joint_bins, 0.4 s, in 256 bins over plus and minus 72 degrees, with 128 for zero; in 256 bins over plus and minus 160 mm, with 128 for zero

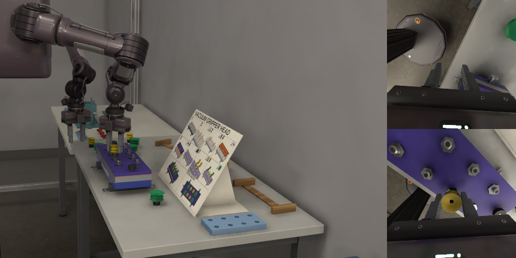R joints 78 20 -110 103 -69 -17 127, 360 -41 126, 0 0 -100, 71 -70 0, 36. L joints 76 56 -125 128 -54 -33 -98, 252 205 104, 0 0 -100, 95 32 0, 40. Torso joints 930. Base. Camera -5 -1804 640, 35 91 -23, 94 -35 4

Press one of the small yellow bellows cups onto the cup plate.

128 128 128 128 129 128 128 110 128 128 128 128 128 128 128 92 128 128 128 128
